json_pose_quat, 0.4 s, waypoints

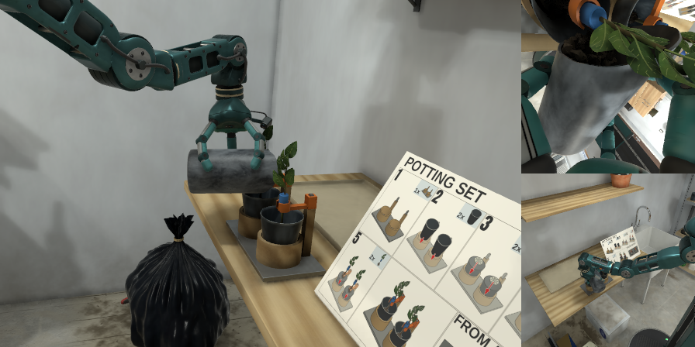R 578 -11 1049, -36 -51 -78, -58 -53 62, 102, tips 0 -74 150, 46 27 153, -44 25 153. Base. Camera -69 -717 1367, 68 66 -32, 71 -70 7
{"arm": {"position": [0.578, -0.011, 1.049], "rotation": [0.323, 0.872, -0.358, -0.076], "gripper": 0.102, "thumb": [0.000, -0.074, 0.150], "index": [0.046, 0.027, 0.153], "middle": [-0.044, 0.025, 0.153]}, "base": [0.000, 0.000, 0.000]}

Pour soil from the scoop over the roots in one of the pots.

{"arm": {"position": [0.578, -0.008, 1.052], "rotation": [0.318, 0.866, -0.375, -0.086], "gripper": 0.087, "thumb": [0.000, -0.047, 0.152], "index": [0.034, 0.019, 0.151], "middle": [-0.034, 0.019, 0.151]}}
